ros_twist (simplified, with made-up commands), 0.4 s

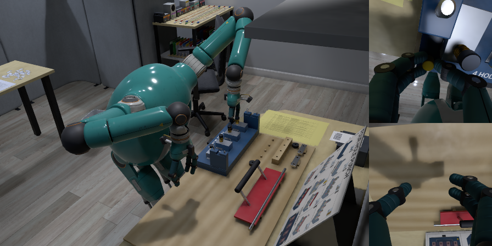R 387 -336 148, -1 0 -100, 2 100 0, 56, tips 0 -38 146, 12 36 147, -12 36 147. L 317 183 64, -1 -1 -100, 19 -98 0, 8, tips 0 12 145, 12 -12 146, -12 -13 146. Base. Camera 886 -1003 852, -50 70 -52, 84 54 -7

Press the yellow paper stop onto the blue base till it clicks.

right_twist: {linear: {x: 0.179, y: 0.040, z: -0.002}, angular: {x: 0.00, y: 0.02, z: 1.36}}
right_gripper: {position: 0.091}
right_thumb: {thumb_x: 0.000, thumb_y: -0.012, thumb_z: 0.000}
right_index: {index_x: 0.000, index_y: 0.016, index_z: 0.000}
right_middle: {middle_x: 0.000, middle_y: 0.017, middle_z: 0.000}
left_twist: {linear: {x: 0.001, y: 0.000, z: 0.055}, angular: {x: 0.00, y: 0.00, z: 0.00}}
left_gripper: {position: 0.038}
left_thumb: {thumb_x: 0.000, thumb_y: 0.049, thumb_z: 0.002}
left_index: {index_x: 0.000, index_y: -0.048, index_z: 0.001}
left_middle: {middle_x: 0.000, middle_y: -0.052, middle_z: 0.001}
cmd_vel: {linear: {x: 0.000, y: 0.000}, angular: {z: 0.000}}
